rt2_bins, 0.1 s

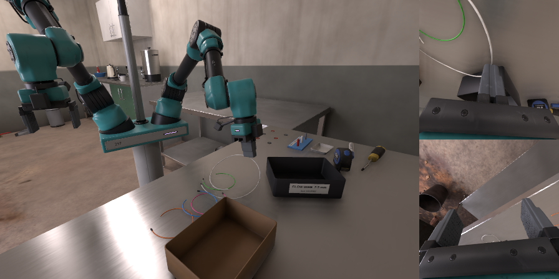R 551 -328 203, 0 0 -100, 20 98 0, 94. L 786 181 76, 20 5 -98, -31 95 -2, 0. Camera 1243 -209 363, -82 44 -37, 49 87 -4

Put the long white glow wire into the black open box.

0 128 128 128 128 128 128 0 129 124 144 126 126 130 254
